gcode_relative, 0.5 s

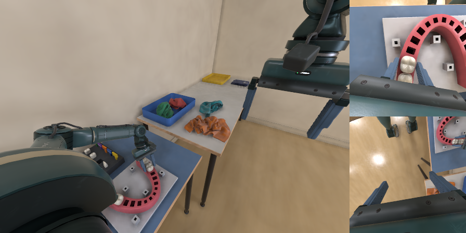R 417 6 493, 0 0 -100, 0 100 0, 110. L 385 417 66, -10 -33 -94, -96 27 0, 46. Base. Camera 103 52 646, 70 49 -52, 58 -82 0

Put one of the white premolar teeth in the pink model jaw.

T2 G91 G1 X-1.9 Y2.3 Z33.7
